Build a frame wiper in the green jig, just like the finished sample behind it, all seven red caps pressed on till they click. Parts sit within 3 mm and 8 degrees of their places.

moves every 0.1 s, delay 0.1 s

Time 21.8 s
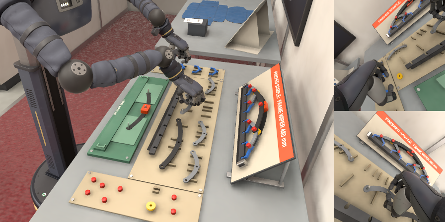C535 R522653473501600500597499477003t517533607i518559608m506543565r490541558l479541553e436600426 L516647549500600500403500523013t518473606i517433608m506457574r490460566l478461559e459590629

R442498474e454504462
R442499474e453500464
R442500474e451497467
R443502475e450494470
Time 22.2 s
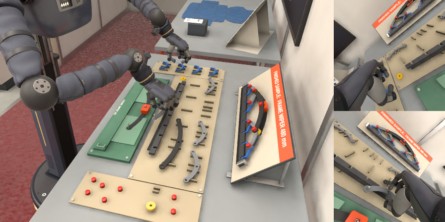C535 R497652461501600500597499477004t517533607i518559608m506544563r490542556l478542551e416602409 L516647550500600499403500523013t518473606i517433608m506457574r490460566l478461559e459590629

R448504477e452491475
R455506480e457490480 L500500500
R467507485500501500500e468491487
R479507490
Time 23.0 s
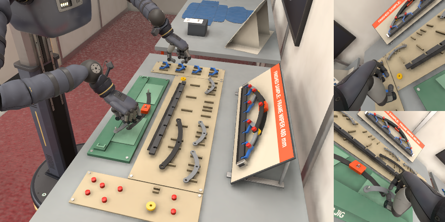C535 R469655449501600500597499476004t517533607i518559608m506544563r490542556l478542551e390597395 L516647549500600500403500523013t518473606i517433608m506457574r490460566l478461559e459590629

hold
hold
R500501500499501499500
R500502500499503499500
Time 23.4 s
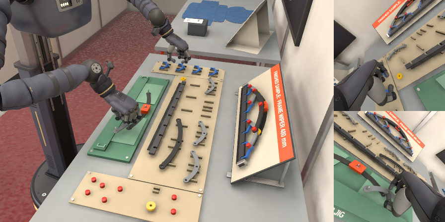C535 R469655448500600500597500476004t517533607i518559608m506544563r490542556l478542551e390597395 L515647549500600500403500523013t518473606i517433608m506457574r490460566l478461559e459590629

R499505500
R500507500
R500510500
R500511500
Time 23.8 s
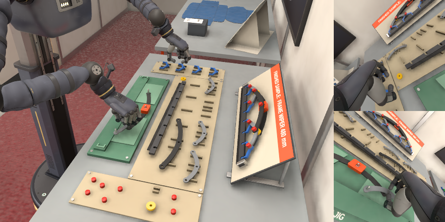C535 R469658448501600499596499473004t517533607i518559608m506544563r490542556l478542551e389599397 L515647549500600500403500523013t518473606i517433608m506457574r490460566l478461559e459590629

R499511500
R500509500
R500505500
hold
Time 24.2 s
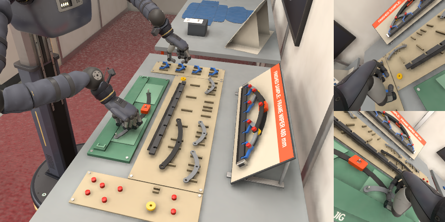C535 R469662448501600499596499473004t517533607i518559608m506544563r490542556l478542551e389600398 L516647549500600500403500523013t518473606i517433608m506457574r490460566l478461559e459590629

hold
R500499500t501505497i501495498r500501500 L508496494
Rt500502499i500498499 L519494488
R500499500t500499500i500501500r500499500 L534497479
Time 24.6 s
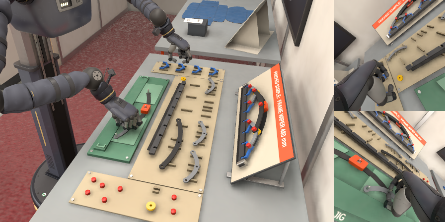C535 R469662448501600499596499473004t517533607i518559608m506544563r490542556l478542551e389600398 L518646548500600499403500523013t518473606i517433608m506457574r490460566l478461559e459591628

R500497500t500497501i500502500r500499500 L545502471
R500487499t500495501i500504499 L551506466
R501478495t500498500m500500502r500500502l500499501 L551510466
R506477477t499492499i498510499m500499506l500499503 L547513469
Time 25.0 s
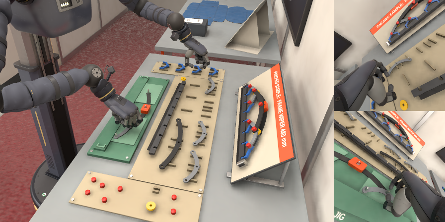C535 R469658448501600499596499473009t517529607i518562608m506544563r490542556l478542551e389599397 L538647535499600500403499523013t518473606i517433608m506457574r490460566l478461559e469602613

R512482456t500494499i499508500m500498507r500499506l501498504e493472480 L541516474
R516489442m500499507r500499504l500500504e490469480 L528517482
R517494438t500499500m500500505l500499503e490472484 L516515489
R517497438r500500502 L507509496
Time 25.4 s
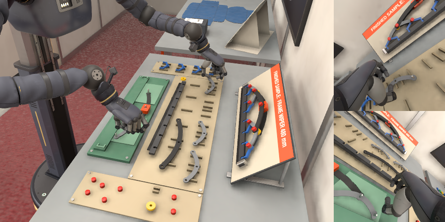C535 R475652428500600499596499473018t517523606i517570608m506543571r490540561l478540555e386589390 L553654525499600500403499523013t518473606i517433608m506457574r490460566l478461559e479608595

R517499438m500501502l500500502 L501503500500499499500
R517501437500499500500r500500502l501500502
R517502437r500500502
R517503437500500500500r500500502l500500502
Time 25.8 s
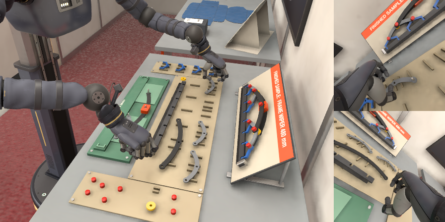C535 R484652398500600499597500474019t517523607i517570608m506544574r490540564l479540558e385580385 L554656525500600500403500522013t518473606i517433608m506457574r490460566l478461559e479609593

R517505439r500500502l500500501
R515506444500500500500l500500501
R513508451
R510509463e518500503
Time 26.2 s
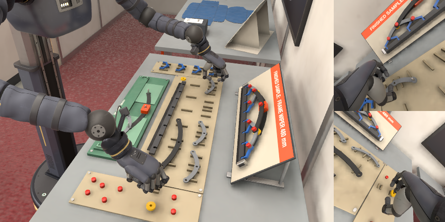C535 R490654375500600500597500474019t517523607i517570608m506544574r490540565l478540559e390578385 L554656525500600500403500522013t518473606i517433608m506457574r490460566l478461559e479609593

R506509477
R503506490
hold
L500500500
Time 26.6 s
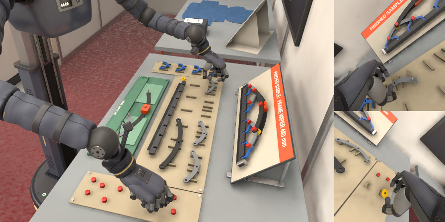C535 R493657367500600500597500474019t517523607i517570608m506544574r490540566l478539559e396579387 L554656525500600500403500522013t518473606i517433608m506457574r490460566l478461559e479608593

hold
hold
L500507500
L500514500
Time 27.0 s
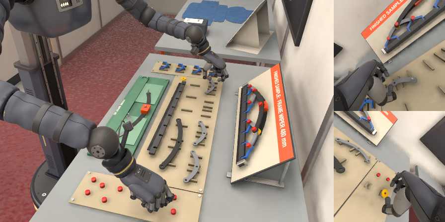C535 R493657367500600500597500474019t517523607i517570608m506544574r490540566l478539559e396579387 L554656525500600500403500522013t518473606i517433608m506457574r490460566l478461559e479608593

L500516500
L500513500t500496500i501504500
L499508500t500495500i501505500
L499504500
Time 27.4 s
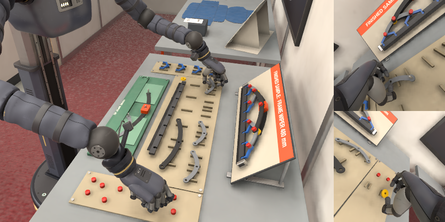C535 R493657367500600500597500474019t517523607i517570608m506544574r490540566l478539559e396579387 L554662525500600500403500522011t518472606i518435608m506457574r490460566l478461559e478610592

L500501500i500505500
Lt500498500i500505500
Li500505500
Lt500501500i500501500
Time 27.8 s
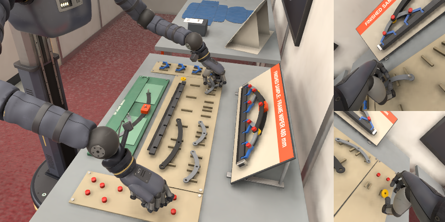C535 R493657367500600500597500474019t517523607i517570608m506544574r490540566l478539559e396579387 L554663525500600500403500522004t518468607i518441608m506457574r490460566l478461559e477610592

Lt500499498i500502498r500500499
Lt500497498i500503498m500500497r500500497l501500498
hold
Lt501496498i501505498m500500497r500500497l501500497
Lm500500497r500500497
L500494500t500498499i501504499m500500497r500500497l500500498
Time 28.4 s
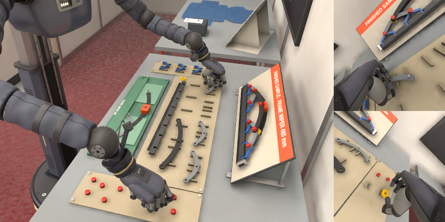C535 R493657367500600500597500474019t517523607i517570608m506544574r490540566l478539559e396579387 L554663525500600500403500522004t518468606i518441608m507457571r490460563l479461557e477610592

L497488500m500500497l500499498
L484482497r500499498
L468480493m500499499
R499499500 L455483490e489503512
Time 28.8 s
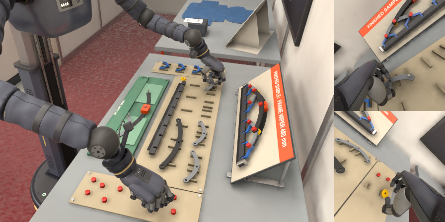C535 R493657367500600500597500474019t517523607i517570608m506544574r490540566l478539559e396579387 L551658524500600500403500522004t518468607i519441608m507457568r490460560l479460554e477610594

L447489488t500497498i501505497m500499499r499499499l500500499
L443493487500501500500m500500498r499499498
L442496486t500496498i501506497m500500497l500499498
L442498486t500495497i501507496r500499498
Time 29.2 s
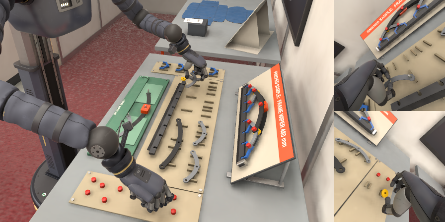C535 R492657367500600500597500474019t517523607i517570608m506544574r490540566l478539559e396579386 L530652519501600500403501523004t518468607i519441608m507456566r490459559l478460554e470613598

L443499487m500499498r500499498l500499498
L443501487e480513494
L444502487r500499499e479513492
L449503488m500500499e479512491
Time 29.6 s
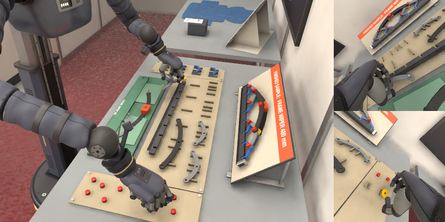C535 R492657367500600500597500474019t517523607i517570608m506544574r490540566l478539559e396579386 L505652513501600500403501523005t518468607i519441608m507455563r490458557l478458551e461618597

L457505490
L469507493
L481507496
L491505498
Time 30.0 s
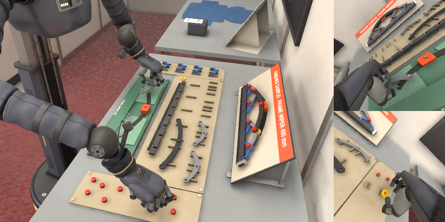C535 R492657367500600500597500474019t517523607i517570608m506544574r490540566l478539559e396579386 L486654509501600500403501523005t518468607i519441608m507455563r490457556l478458551e452623594

hold
R500500500
hold
hold
L500501500501501501500
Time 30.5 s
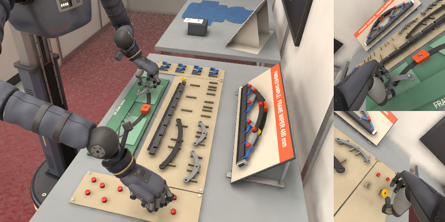C535 R492657367500600500597500474019t517523607i517570608m506544574r490540566l478539559e396579386 L484655508501600500403501523005t518468607i519441608m507455563r490457556l478458551e451623593

L500503500
L499505500501501501500
L499507500
L500510500
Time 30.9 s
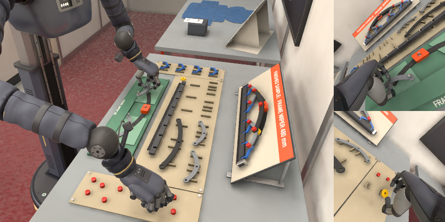C535 R492657367500600500597500474019t517523607i517570608m506544574r490540566l478539559e396579386 L484657508499600501403499524005t518468607i519441608m507455563r490457556l478458551e451623593

L500512501
L500511501
L500509500
L500505500
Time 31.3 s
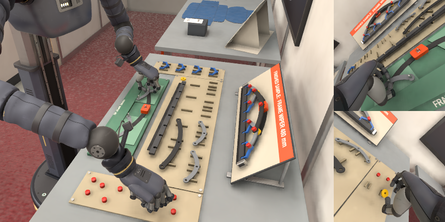C535 R492657367500600500597500474019t517523607i517570608m506544574r490540566l478539559e396579386 L484662508499600501403499525005t518468607i519441608m507455563r490457556l478458551e449623594

hold
hold
L500500500t500497498i500504498
L500499500t500499500i500501500
Lt500502500i500498500
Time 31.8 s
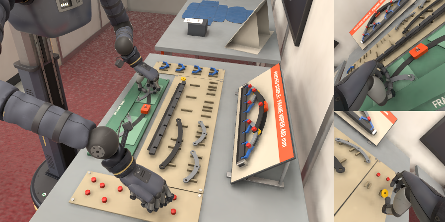C535 R492657367500600500597500474019t517523607i517570608m506544574r490540566l478539559e396579386 L484662508499600501403499524005t518468607i518441608m507455563r490457556l478458551e449623594

L500496500t500504501i500497500
L500487500t500505500i500494500m500500501
L502478497t500502500m500501505r500502504l500500503
L513479480t499509499i499489499m500502507r500501503l501502505e515504474
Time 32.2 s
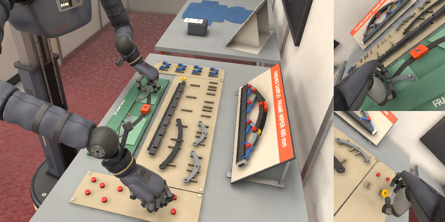C535 R492657367500600500597500474019t517523607i517570608m506544574r490540566l478539559e396579386 L484660508499600501403499524010t518471607i518438608m507455563r490457556l478458551e450624594

L524486462501500499500i498491499m500502508r500502507l500501503e522507456
L531495451502501499500m500500506l501502505e523505447
L532501448m500499504r500501505e521501447
L529504453500501499500r500500502
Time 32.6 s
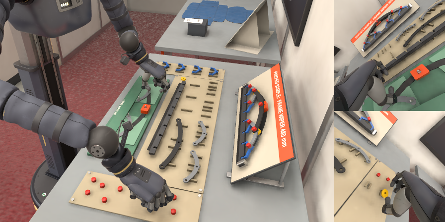C535 R492657367500600500597500474019t517523607i517570608m506544574r490540566l478539559e396579386 L493654495500600503403499525022t517479606i517427607m507457571r490460563l478460556e458626577

L525506460500501499500m500500502r500500502l500500502
L518509472
L512509482
L506506492
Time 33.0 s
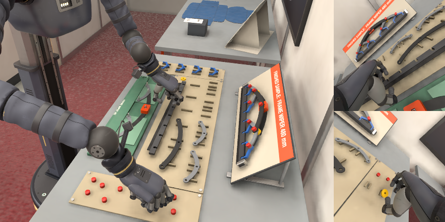C535 R492657367500600500597500474019t517523607i517570608m506544574r490540566l478539559e396579387 L505657476500600504403499526023t517480606i517427607m507456574r490460566l478461559e464624558

hold
hold
hold
hold
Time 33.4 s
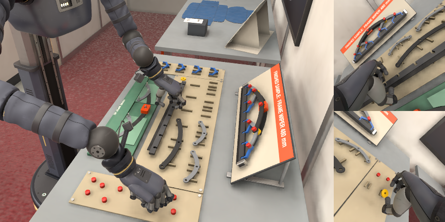C535 R492657367500600500597500474019t517523607i517570608m506544574r490540566l478539559e396579387 L506658475501600503403500526023t517480606i517427607m507456574r490460566l478461560e464624558

L500506500
L500511501
L499512501
L500510501t500496500i500504500
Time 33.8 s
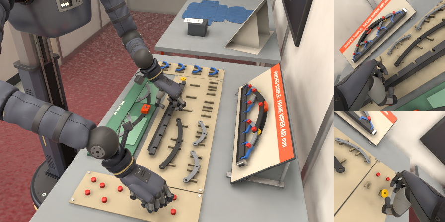C535 R492657367500600500597500474019t517523607i517570608m506544574r490540566l478539559e396579387 L506660475501600503403500526023t517480606i517427607m507456574r490460566l478461560e463624559

L500507500t500495500
L500503500i500505500
Lt500497500i500505500
Lt500498500i500505500
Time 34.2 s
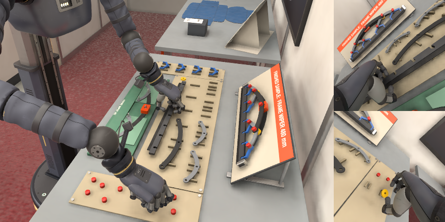C535 R492657367500600500597500474019t517523607i517570608m506544574r490540566l478539559e396579387 L506663475501600503403500526017t517476606i517431607m507456574r490460566l478461560e463625559

Lt500498500i500505500
Lt500501499i500501499
Lt500499499i500503499m500500498r500500498l501500498
Lt500496498i501504497m500500497r500500497
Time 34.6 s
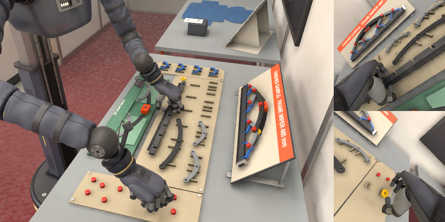C535 R492657367500600500597500474019t517523607i517570608m506544574r490540566l478539559e396579387 L506663475501600503403500526015t517475607i517434608m507456574r490460566l478461560e463625559

Lm500500497l501500497
Lt501494499i501506498m500500497r500500497
Li501507498m500500497r500500497l501500497
Lm500500497
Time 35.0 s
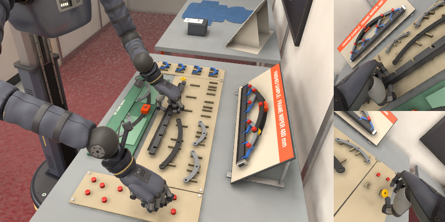C535 R492657367500600500597500474019t517523607i517570608m506544574r490540566l478539559e396579387 L505663475501600503403500526013t517474606i518434607m507456571r490460563l479461557e463625559

L500498500m500500497r500500497l500500498
L500495500t500495498m500500497l500500498
L500491500
L500489500m500500497r500499498l500499498
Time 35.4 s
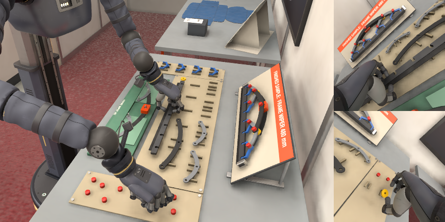C535 R492657367500600500597500474019t517523607i517570608m506544574r490540566l478539559e396579387 L506662475501600503403500526013t518474607i517435608m507456567r490460560l479461554e463625559

L500490500
L500493500
Lm500499498r500499498l500499499
hold
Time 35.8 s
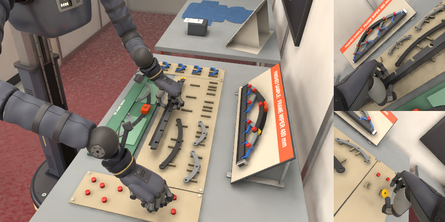C535 R492657367500600500597500474019t517523607i517570608m506544574r490540566l478539559e396579387 L505658475501600503403500526013t518474607i517434608m507456564r490459558l479460552e463624559

hold
L495491501r499498499l500499499e503499500
L489484502501500500500
L476483504
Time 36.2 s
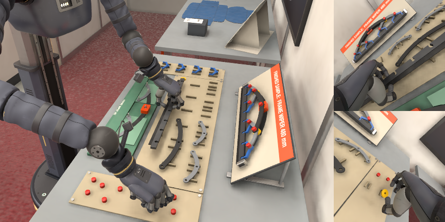C535 R493657367500600500597500474019t517523607i517570608m506544574r490540566l478539559e396579386 L504656476501600503403500526014t518474607i517434608m507455563r490458556l478458551e464624559

L463486506501500502500
L456490507501500502500
L454495508502500502500e483506503
L455500508502500502500
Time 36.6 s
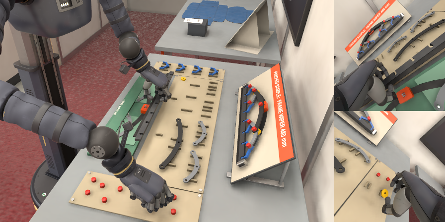C535 R492657367500600500597500474019t517523607i517570608m506544574r490540566l478539559e396579386 L491651478499600504403498526014t518473607i517434608m507455563r490457556l478458551e459626559

L456503508502500502500
L457507508502500502500
L462510507501500502500
L473512505
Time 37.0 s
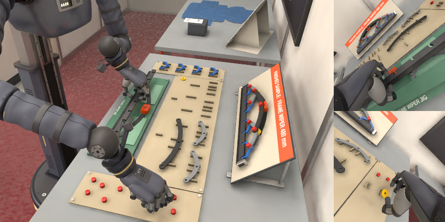C535 R493657367500600500597500474019t517523607i517570608m506544574r490540566l478539559e396579387 L471652481497600507404495526014t518473607i517434608m507455563r490457556l478458551e450629561

L484512504
L493508502501500501500
hold
hold
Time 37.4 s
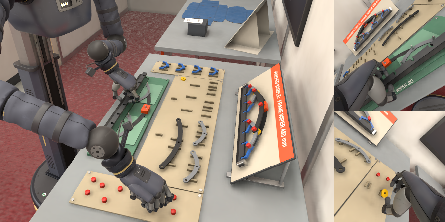C535 R492657367500600500597500474019t517523607i517570608m506544574r490540566l478539559e396579387 L463657483495600508404494526014t518473607i517434608m507455563r490457556l478458551e445630563

hold
hold
L500502502502501506500e504500498
L499504502503501511500
